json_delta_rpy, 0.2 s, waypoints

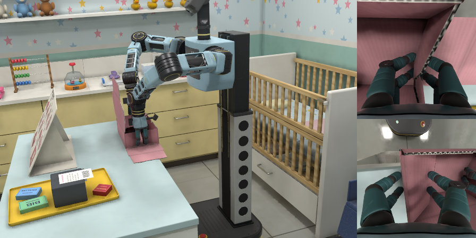R 397 -113 880, 0 26 -97, -1 97 26, 51, tips 18 -37 131, 19 30 131, -19 30 131, -19 -37 131. L 418 89 836, 0 0 -100, 0 100 0, 0, tips 20 8 129, 19 -7 129, -19 -6 128, -19 8 129. Base. Camera 701 1657 1481, -27 -91 -32, -95 31 -5

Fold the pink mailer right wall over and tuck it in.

{"right": {"position": {"x": 4.4, "y": -2.8, "z": -8.7}, "rotation": {"roll": -8.7, "pitch": -0.5, "yaw": 0.0}, "grip": 0.33, "thumb": {"thumb_x": 0.0, "thumb_y": 6.0, "thumb_z": 0.0}, "index": {"index_x": 0.0, "index_y": -8.0, "index_z": -1.0}, "middle": {"middle_x": 0.0, "middle_y": -7.6, "middle_z": -1.0}, "ring": {"ring_x": 0.0, "ring_y": 8.5, "ring_z": -0.6}}, "left": {"position": {"x": -0.5, "y": 0.2, "z": -12.7}, "rotation": {"roll": -0.2, "pitch": 0.2, "yaw": 0.0}, "thumb": {"thumb_x": 0.4, "thumb_y": -8.6, "thumb_z": -3.3}, "index": {"index_x": 0.0, "index_y": 11.8, "index_z": -5.1}, "middle": {"middle_x": 0.0, "middle_y": 15.0, "middle_z": -8.2}, "ring": {"ring_x": 0.0, "ring_y": -15.1, "ring_z": -6.9}}, "base": {"forward": -0.1, "left": 0.1, "turn_left": 0.0}}
